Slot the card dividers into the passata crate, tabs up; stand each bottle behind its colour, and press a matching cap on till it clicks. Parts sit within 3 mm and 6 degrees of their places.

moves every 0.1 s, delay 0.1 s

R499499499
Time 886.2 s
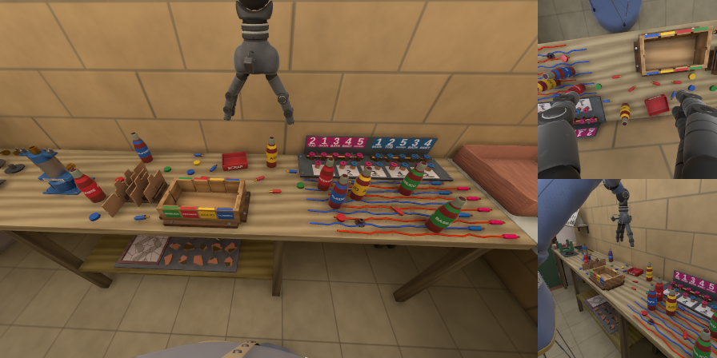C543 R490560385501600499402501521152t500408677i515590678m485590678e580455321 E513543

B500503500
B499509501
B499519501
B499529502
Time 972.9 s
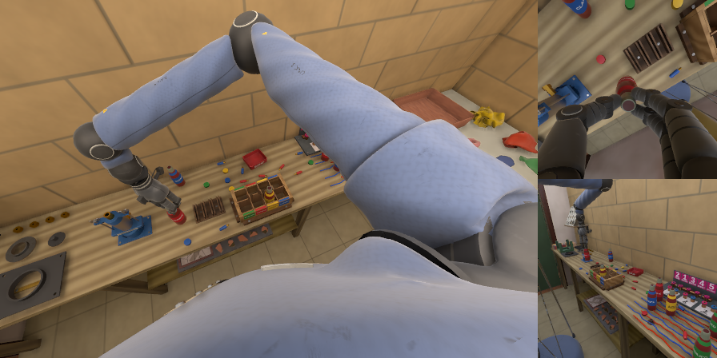C557 R402672330500600500597500476014t500480676i515515678m485516678e489551379 E485557

R551488513500503499500e543481517
R551490512499503499500e549492518
R551489514499503499500e550490516
R552490514499504498500
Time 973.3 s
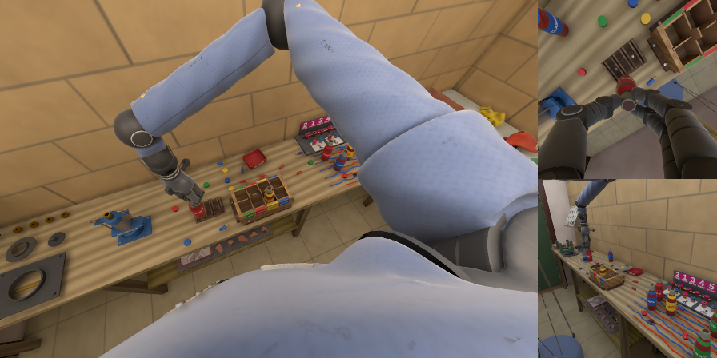C557 R424668337500600500596500472014t500480676i515515678m485516677e507540386 E485557

R551490514500504498500
R551490513500503499500
R550489513500503499500
R551489513500503499500e555490505
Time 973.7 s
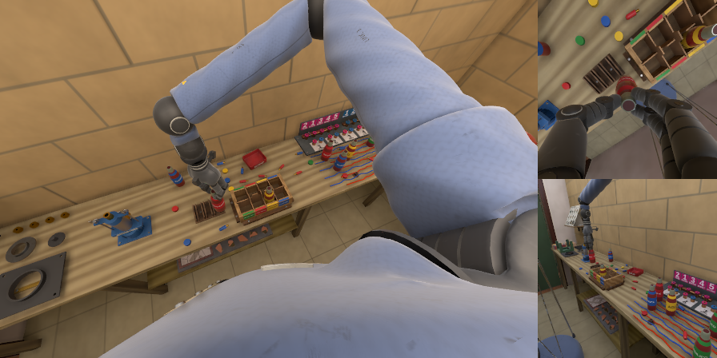C557 R446664343501600500594499467014t500480676i515515678m485516677e529537392 E485557

R550490513499503499500e555489502
R550489513499503499500e557490500
R549489513e558492498
R546492512500502499500e554494496
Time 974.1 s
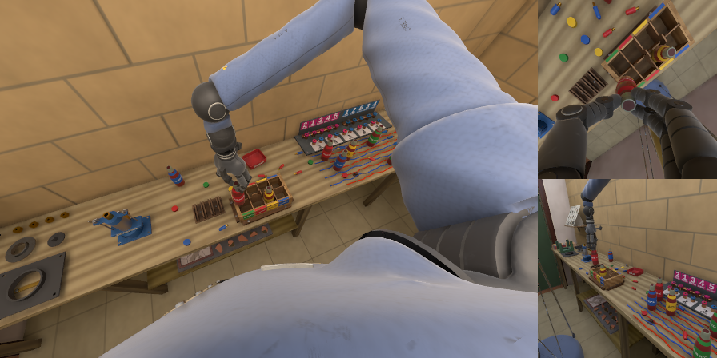C557 R468660350501600499593498463014t500480676i515515678m485516677e553532393 E485557

R537501509e543501496
R526509507500501499500e529508497
R513512503e515511499
R504510501e507508500
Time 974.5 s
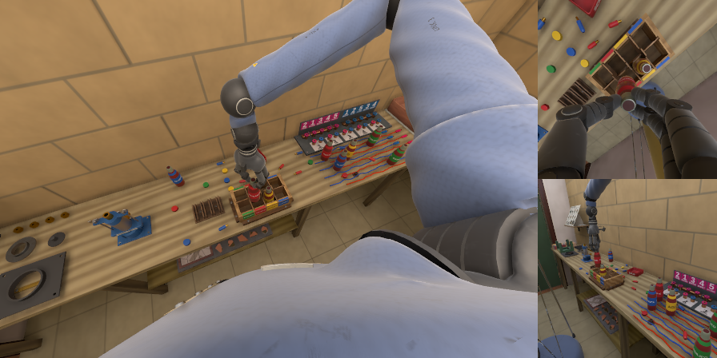C557 R482662354502600499592498461014t500480676i515515678m485516677e570532392 E485557

R499505499
R499500498
hold
hold
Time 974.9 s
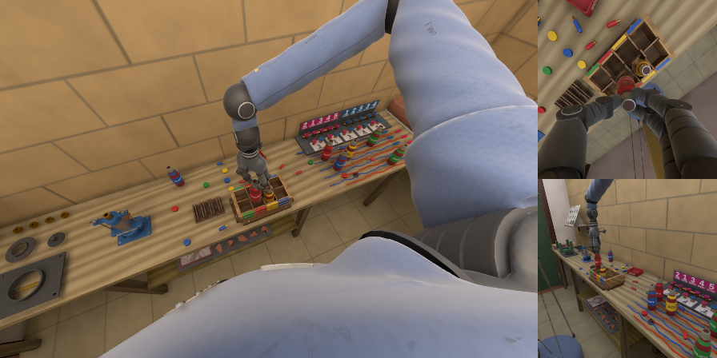C557 R483664354502600499592497461014t500480676i515515678m485516677e572534392 E485557

hold
hold
hold
hold
hold
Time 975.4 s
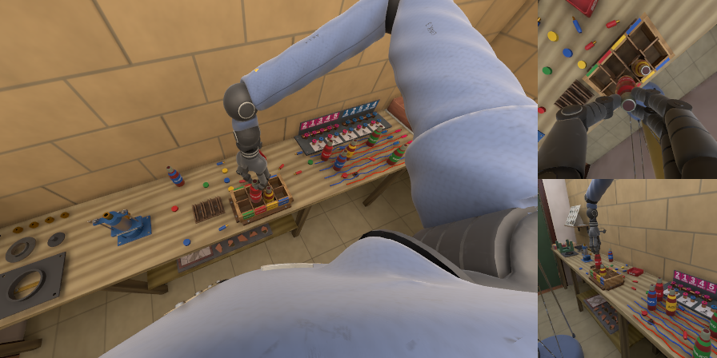C557 R483664354502600499592497461014t500480676i515515678m485516677e571534392 E485557

R498497498
hold
R498498498
hold
hold
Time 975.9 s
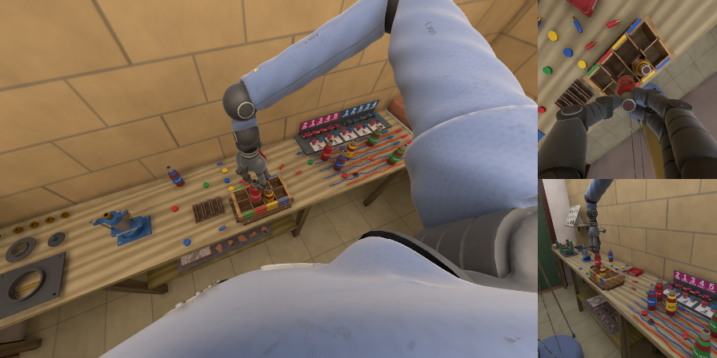C557 R482664354502600499592497461014t500480676i515515678m485516677e571534392 E485557

R500501499
R501505500501500499500
R501508500
R500510499
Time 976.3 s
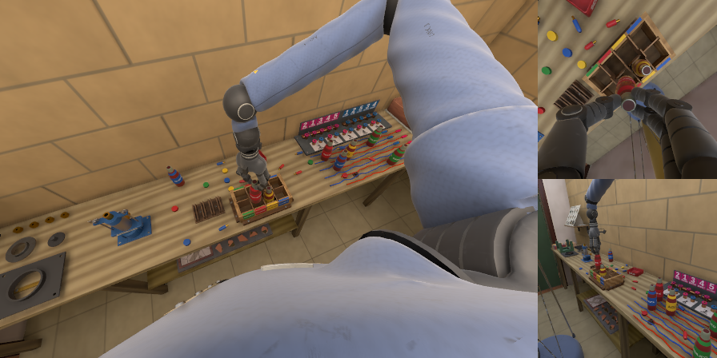C557 R483666354503600499592497461014t500480676i515515678m485516677e570535393 E485557

R499515499
R499519499
R499521499
R499522498
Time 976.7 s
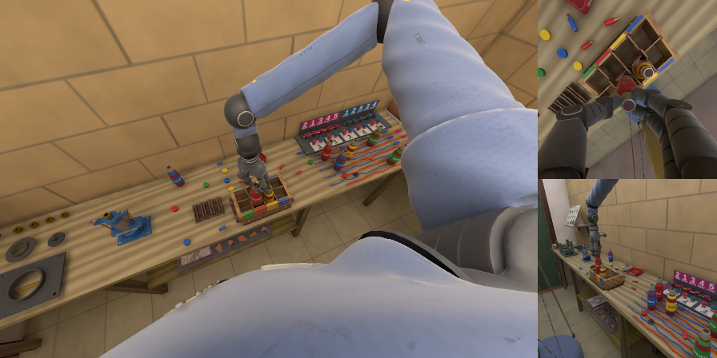C557 R483673355503600499592497461014t500480676i515515678m485516677e569541393 E485557

R499522498e498516502
R500521498
R499517499
R499514499
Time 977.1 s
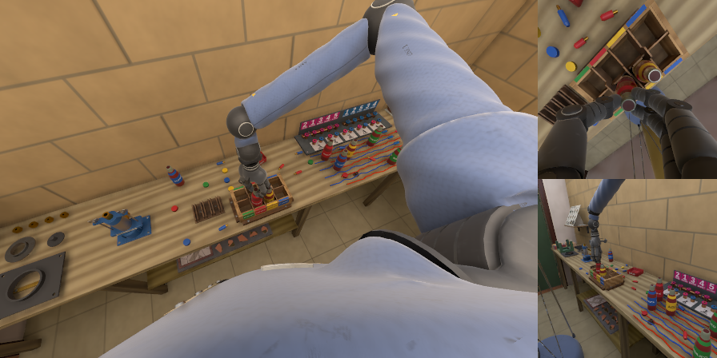C557 R483683354503600499592497461014t500480676i515515678m485516677e568547393 E485557

R499510498
R500505498
R499501499
hold
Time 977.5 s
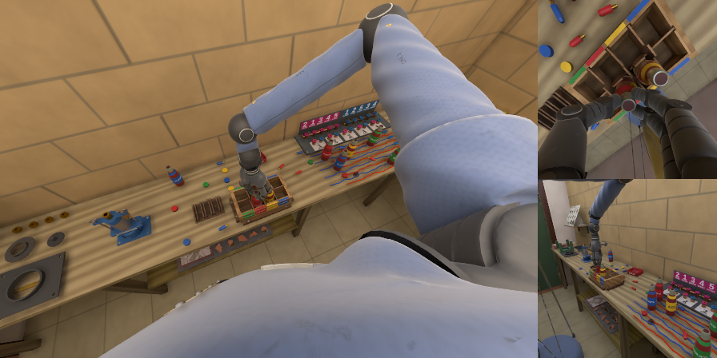C557 R483688354503600499592497461014t500480676i515515678m485516677e567551393 E485557

R500499499
hold
R499498499
hold
